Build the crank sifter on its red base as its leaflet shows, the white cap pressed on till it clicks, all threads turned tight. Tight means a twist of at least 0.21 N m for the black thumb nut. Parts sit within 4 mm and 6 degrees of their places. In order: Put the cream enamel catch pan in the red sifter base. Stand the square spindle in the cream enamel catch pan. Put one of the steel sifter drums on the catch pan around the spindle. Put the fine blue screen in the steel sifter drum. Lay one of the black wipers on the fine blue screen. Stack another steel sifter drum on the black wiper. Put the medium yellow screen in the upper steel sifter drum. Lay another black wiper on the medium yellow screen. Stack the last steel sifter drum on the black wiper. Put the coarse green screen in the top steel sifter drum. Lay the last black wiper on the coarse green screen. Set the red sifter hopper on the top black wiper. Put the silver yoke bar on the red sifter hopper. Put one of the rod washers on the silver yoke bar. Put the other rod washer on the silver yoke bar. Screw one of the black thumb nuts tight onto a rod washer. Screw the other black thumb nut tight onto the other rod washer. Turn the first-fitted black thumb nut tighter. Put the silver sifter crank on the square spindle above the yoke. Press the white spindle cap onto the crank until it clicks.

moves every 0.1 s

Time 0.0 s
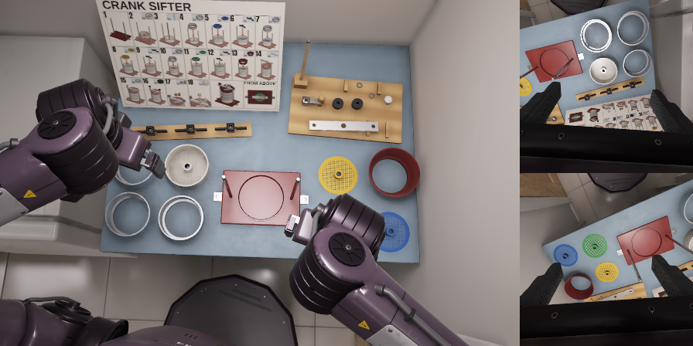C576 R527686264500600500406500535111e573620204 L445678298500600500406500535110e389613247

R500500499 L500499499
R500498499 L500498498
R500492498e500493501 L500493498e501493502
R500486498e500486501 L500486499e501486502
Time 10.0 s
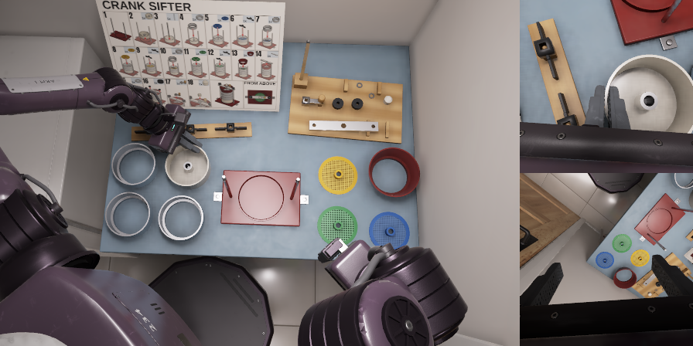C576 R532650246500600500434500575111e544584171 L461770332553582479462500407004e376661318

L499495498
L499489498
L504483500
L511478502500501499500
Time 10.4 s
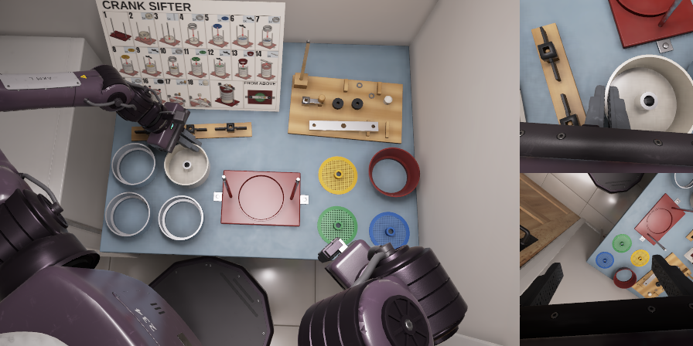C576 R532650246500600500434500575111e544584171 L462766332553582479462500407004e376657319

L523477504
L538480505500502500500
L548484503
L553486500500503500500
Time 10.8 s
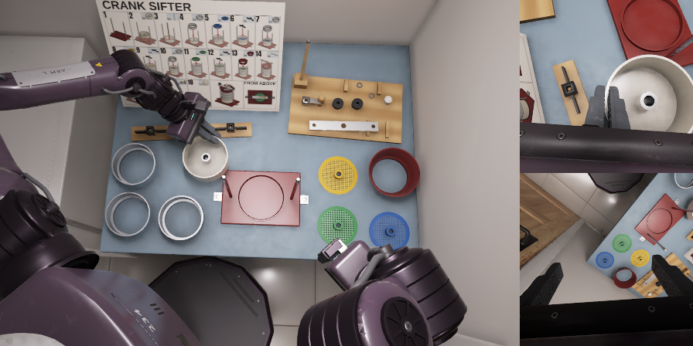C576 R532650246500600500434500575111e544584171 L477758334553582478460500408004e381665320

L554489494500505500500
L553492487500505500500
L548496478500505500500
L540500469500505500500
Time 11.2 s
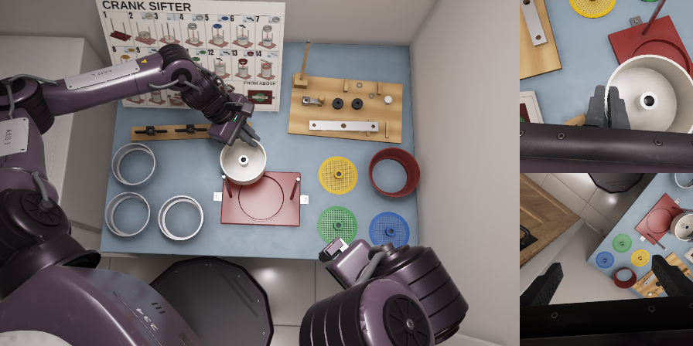C576 R533650246500600500434500575111e544583170 L500755329551582473453500412004e397680322

L530504464500505500500
L518509461500504500500
L508511467499503500500
L501512479499502500500
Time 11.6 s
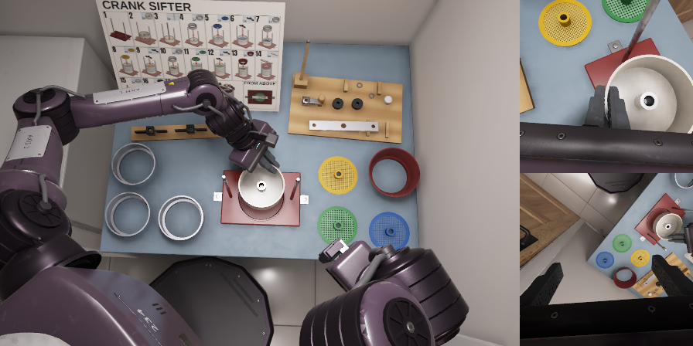C576 R533650245500600500434500575111e544583170 L510759314549582470447500415004e404686320

L499508491
L499503497
hold
hold
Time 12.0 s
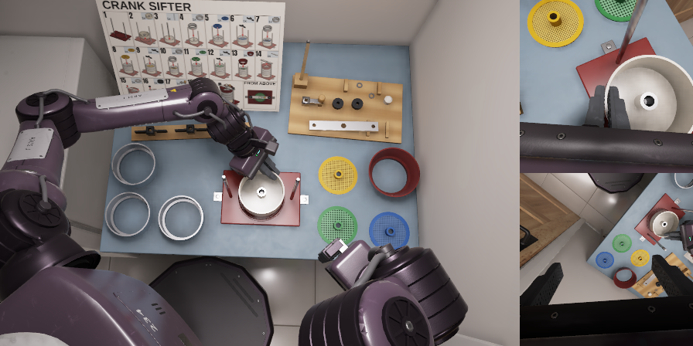C576 R532650246500600500434500575111e544583171 L510761312549582470447500415004e405687319

hold
L498502497
L498506496501500500500
L498509497
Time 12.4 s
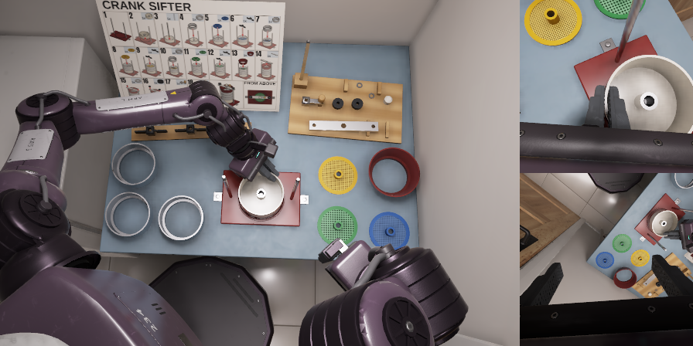C576 R532650246500600500434500575111e544583171 L509763311549582470447501415004e404687319

L499509498
L500508498
L500506499
L499503499
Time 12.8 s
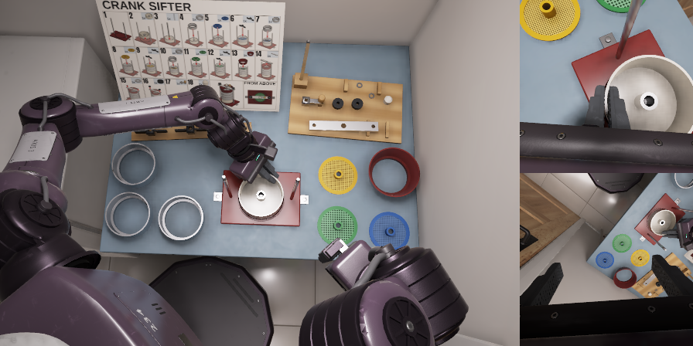C576 R533650246500600500434500575111e544583171 L509767311549582470447501415004e405689318

hold
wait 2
L500499499500500500514
hold
hold
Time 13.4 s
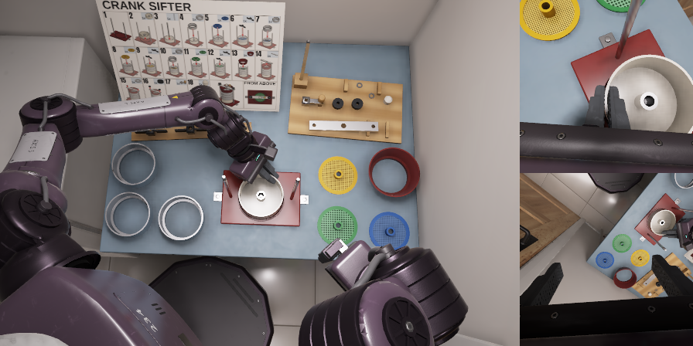C576 R532650246500600500434500575111e544583171 L509767311549582470447501415007e405689318

hold
hold
hold
L499499499
L496494501
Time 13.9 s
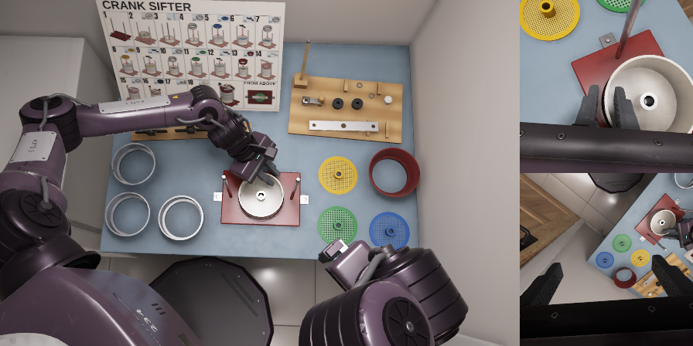C576 R533650246500600500434500575111e544583171 L509767311549582470447501415018e405689318

L492487503
L489478506e490492504
L488470508e489489505
L496462510501499501500
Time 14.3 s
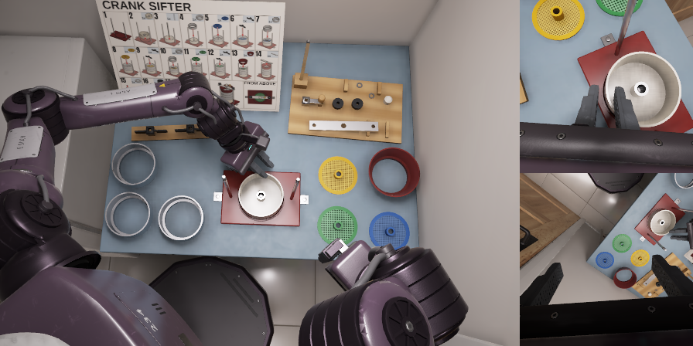C576 R532650246500600500434500575111e544584171 L505756314548582471447501415018e400684320

L508455513501498501512
L516453517501497502500
L521454523501497503500
L522457529502495504500
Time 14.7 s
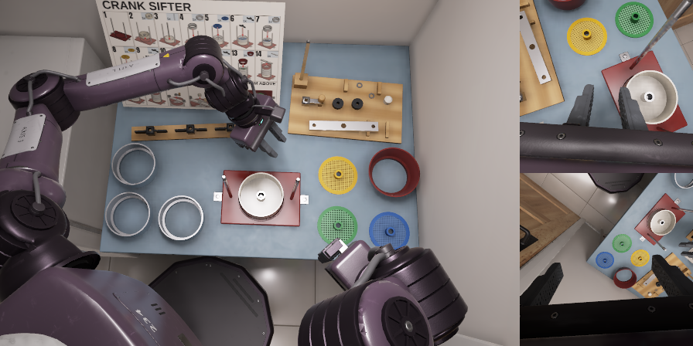C576 R533650246500600500434500575111e544584171 L513736324547584475451501413030e406679325

L520461534502494504500e532476519
L518465539502492505500e531464522
L516469545503491506500e532461519
L514474548503490508500e535458515
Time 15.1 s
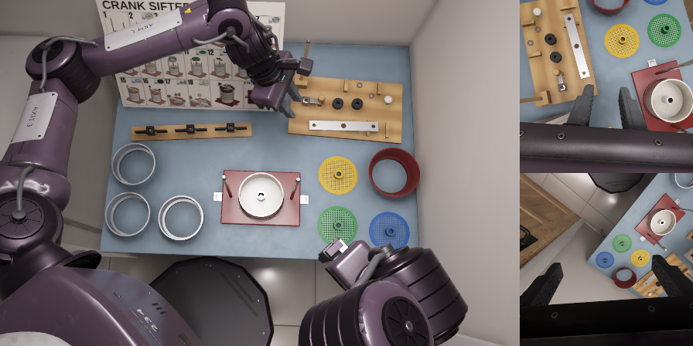C576 R532650246500600500434500575111e544584170 L521722343542589483463500407030e419666333

L512477551503488508500e537458511
L510481553503487509500e540458505
L508486553503488509500e545459499
L506491548503490508500e548468493
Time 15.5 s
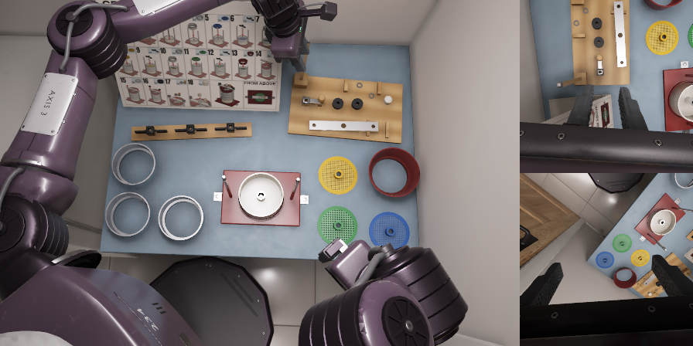C576 R533650246500600500434500575111e544583170 L525715367532595493481499402030e436647336

Re501500502 L504496541502491506500e550477487
L502499532502493504500e547485484
Re502498503 L502502520502496503500e542492483
L501506509e531500486
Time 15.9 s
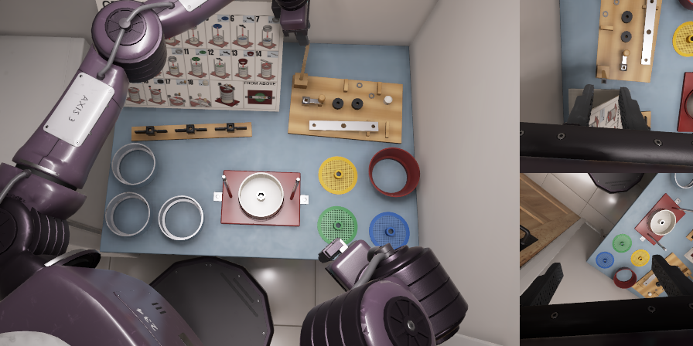C576 R533650246500600500434500575111e544583170 L526715380526596497489499401030e454639330

Le516503492
L499499498
hold
hold
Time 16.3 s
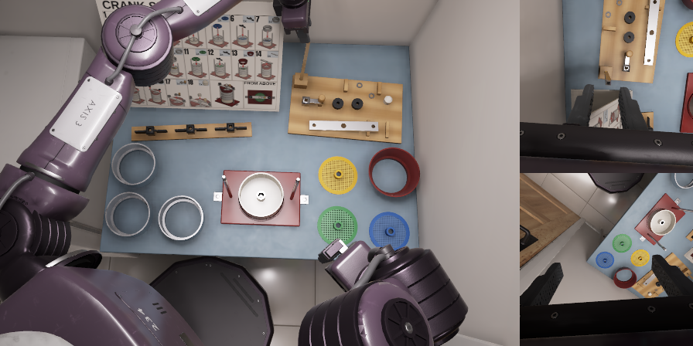C576 R532650245500600500434500575111e544584170 L527715381526597497489500401030e457640329

L499507495
L501515494e505506497
L503521494
L504522495
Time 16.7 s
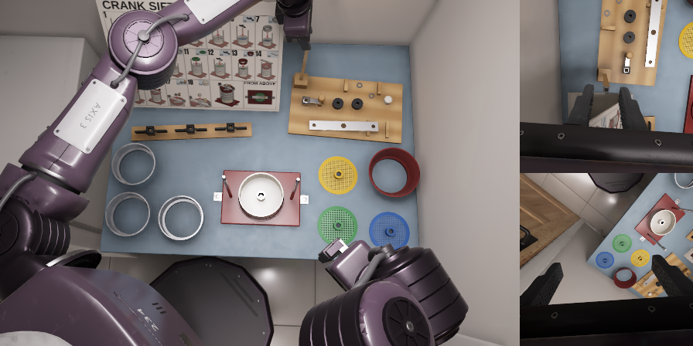C576 R532650246500600500434500575111e544583170 L528723380526597497489500401030e458642328

L503517496
L501509497500500500470
L499504497
L498500496
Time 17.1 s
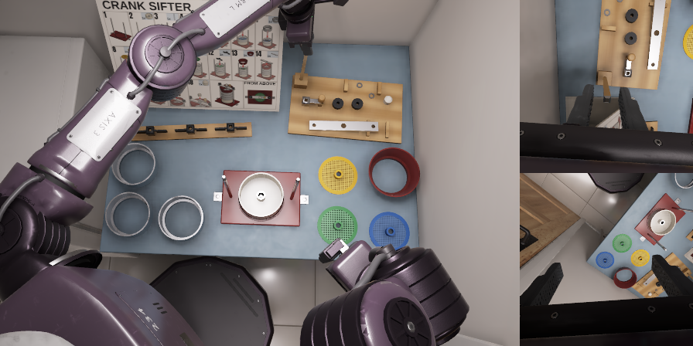C576 R533650245500600500434500575111e544583170 L530727380526597497489500401030e463646325

hold
hold
hold
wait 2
L498498496
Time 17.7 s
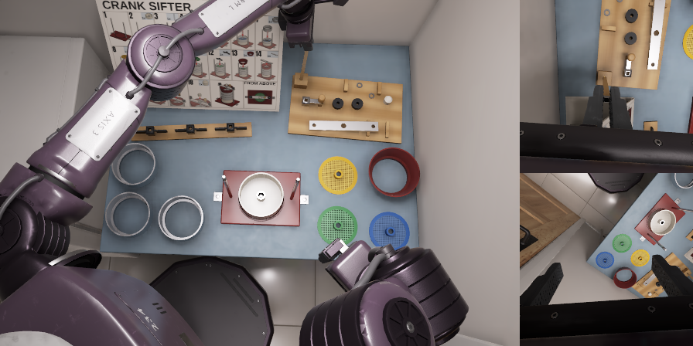C576 R533650246500600500434500575111e544583170 L529727380526597497489500401007e463646325

L497492496
L497484496
L497476495
L495471491
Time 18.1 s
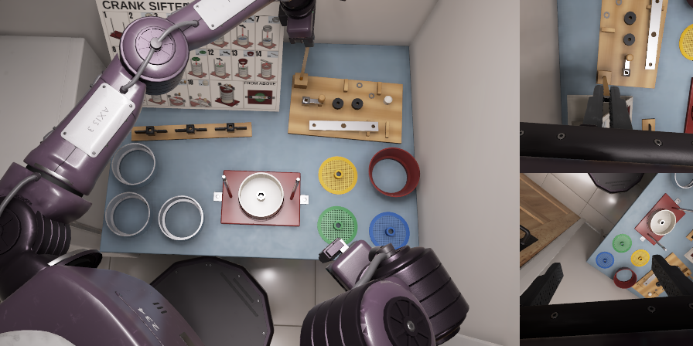C576 R533650246500600500434500575111e544583170 L530723380526597497489500401007e461642327

L492471480
L489472471500499500500
L486476462
L485482454e462493510
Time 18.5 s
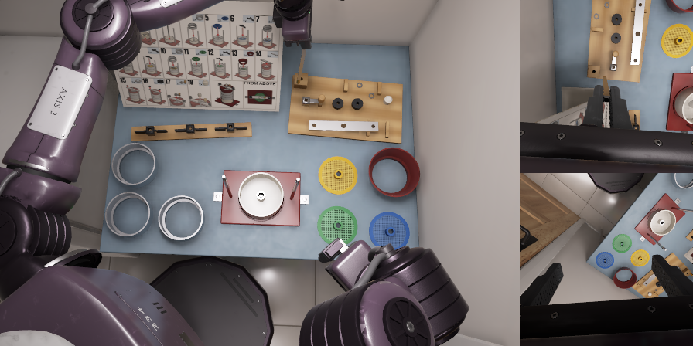C576 R533650246500600500434500575111e544583170 L526710372526597498491501400007e442637334

L484487449500499500500e466487506
L483491445e471487503
L482495443499499500500e476489501
L482497443e481492500
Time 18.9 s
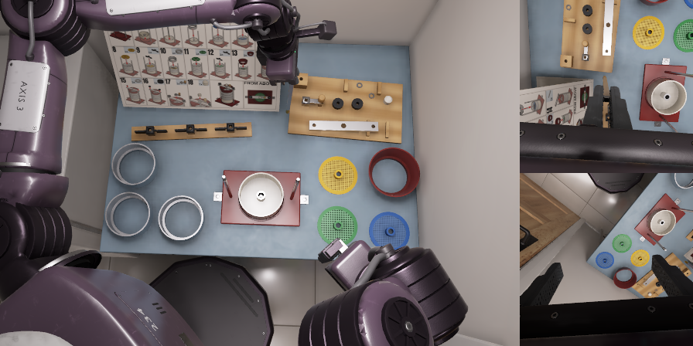C576 R532650245500600500434500575111e544584170 L517705346526597499492501400007e426631337

L482499444499499500500
L482502444499498501500
L482503445
L482505445499499500500
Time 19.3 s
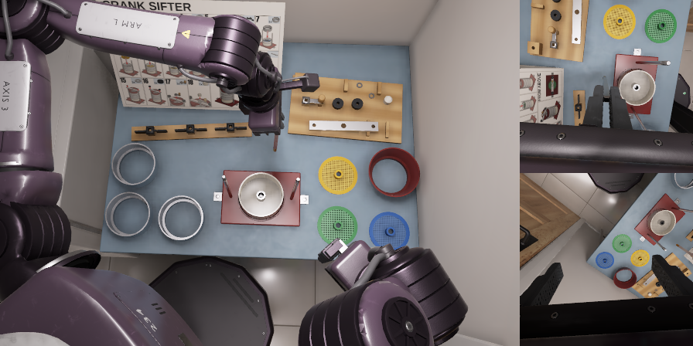C576 R532650246500600500434500575111e544583170 L510706325526597499495501400007e420632337

L482507448
L484509452
L488510463e509501500
L493510478
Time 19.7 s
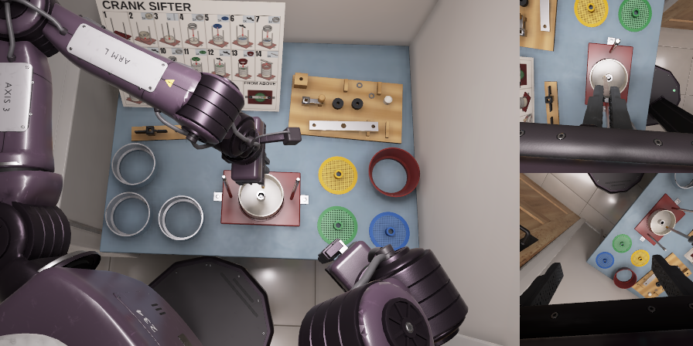C576 R532650245500600500434500575111e544583171 L502710302526597499495500400007e421633337

L496507490
L498503496
L499500499500499500500
hold
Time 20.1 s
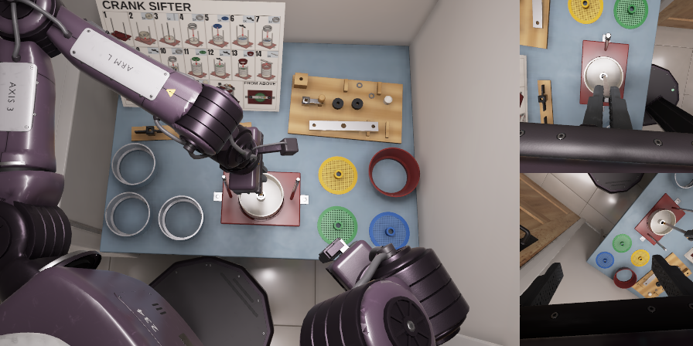C576 R533650246500600500434500575111e544583171 L502712300526597499496500400007e421634337

hold
L499503499
L500509500
L500512500
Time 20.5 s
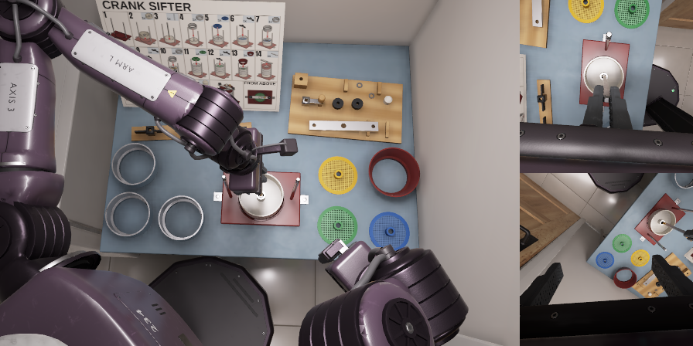C576 R532650245500600500434500575111e544583170 L502714300526597499496500400007e421635337

L499511500
L499511499
L499511499
L499511499
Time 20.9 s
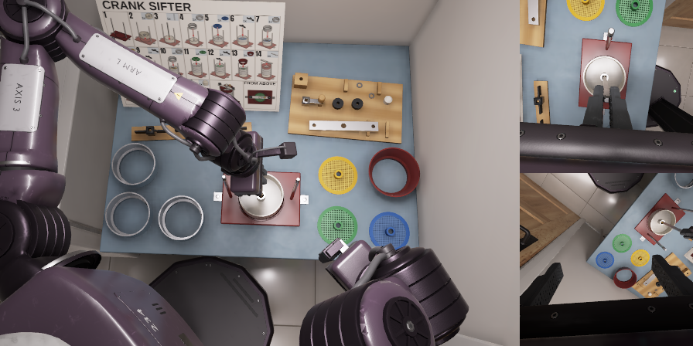C576 R533650246500600500434500575111e544583170 L502720300526597499496500400007e422637337

L499511499
L499507499
hold
hold
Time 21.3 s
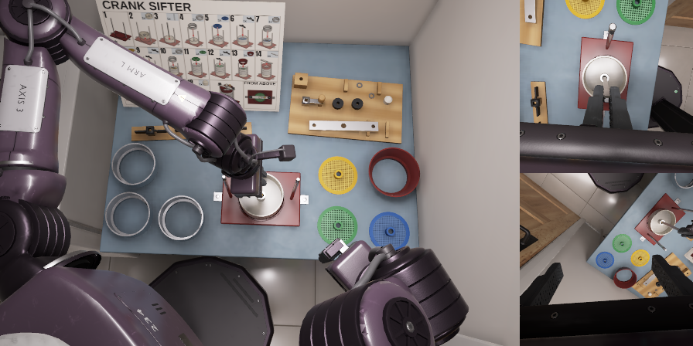C576 R533650246500600500434500575111e544583170 L502723300526597499496500400007e422639337

L499499498501501500515
hold
hold
hold
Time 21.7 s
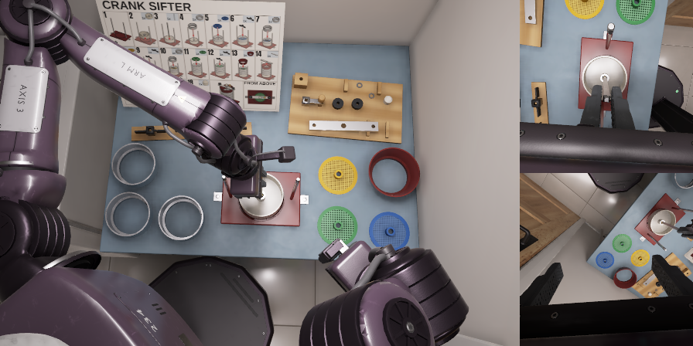C576 R533650245500600500434500575111e544583170 L501723300526597499495501400018e422639337

hold
L499495499
L497487499
L493479500
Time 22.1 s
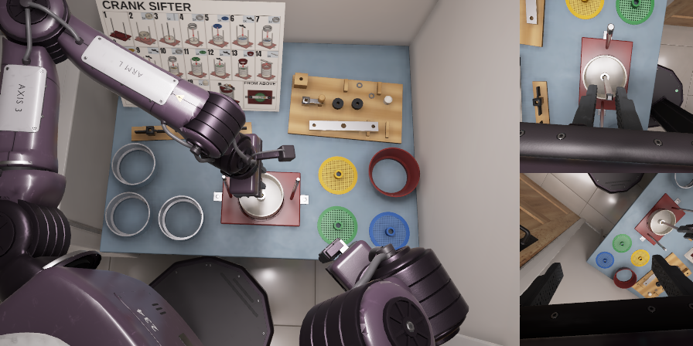C576 R533650246500600500434500575111e544583170 L501721300526597499495501400022e421638337

L490474502
L486479509
L480490520500500500508
L472505526500501499500e455505493
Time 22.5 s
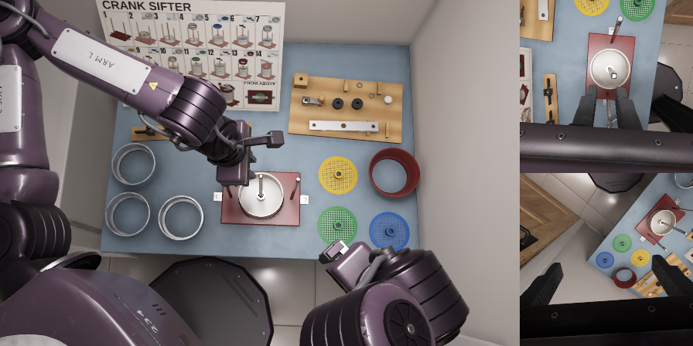C576 R533650245500600500434500575111e544584170 L495713305526597499495501400022e411636336

L464521527499503498500e447511487
L460533522499505497500
L459539513500507496500
L461542502500510494500
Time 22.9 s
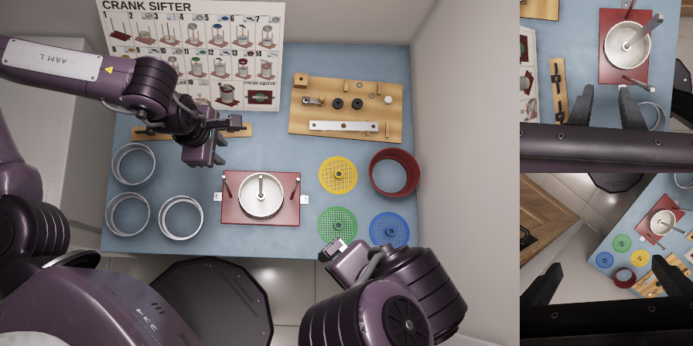C576 R532650246500600500434500575111e544583170 L478726315530595496488500401030e386642328

L463543494499512492500
L465543487498515490500
L467544481497518488500
L471542478496519488500
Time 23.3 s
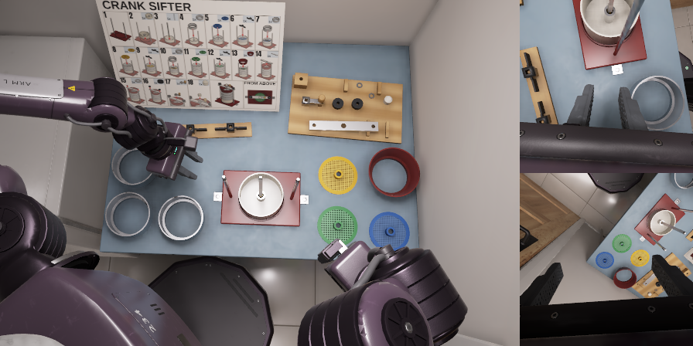C576 R532650245500600500434500575111e544584171 L463746310542590485466500406030e371643317

L475540476495518489500
L483532479496514492500
L491521484498508495500
L497511490499504497500
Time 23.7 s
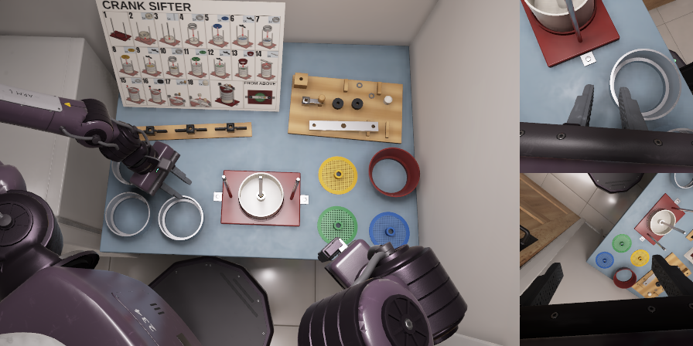C576 R532650246500600500434500575111e544583171 L455760302548583470447500415030e373644319

L499504495
hold
hold
R500501499500499500460 L500500499
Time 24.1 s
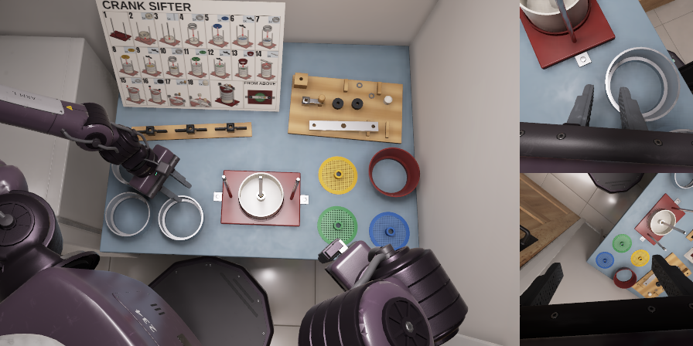C576 R532650245500600500434500575111e544583171 L454762301548582469446500416030e374645319

R502507500500497500460e498499501 L504504497
R505515501499493501460e496497501 L508510494
R510528502498485503500e500499507 L511516492
R514540504496477504500e508505516 L513519491
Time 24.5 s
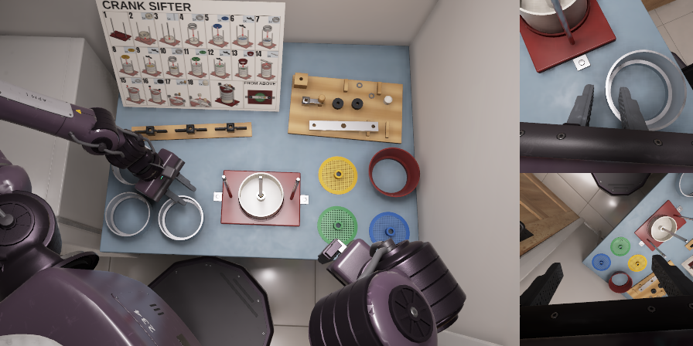C576 R535658247498600498425500566111e543583172 L457766299548582469446500416030e379648323

R517548504495469503500e510508527 L510515493
R518550505494464503500e507507534 L506508496500500500470
R517547504493462502460e502506540
R516543503492461501460e497505543 L499500498
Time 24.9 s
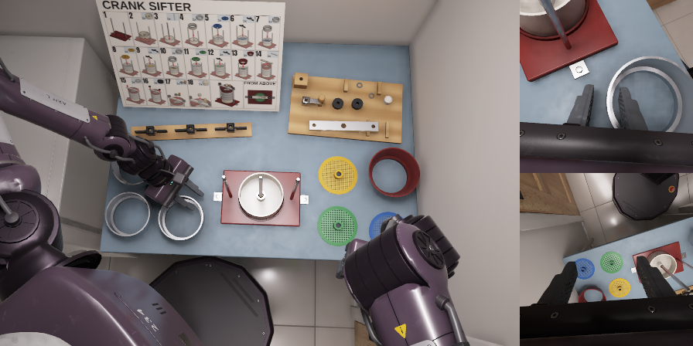C576 R543680250497599486402500519070e546586186 L461771298548582469446500416030e385651326

R516540503492461500500e499511543
R517539504492461498500e499514541
R518538504493460497500e501518538
R518537504493460496500e499518534
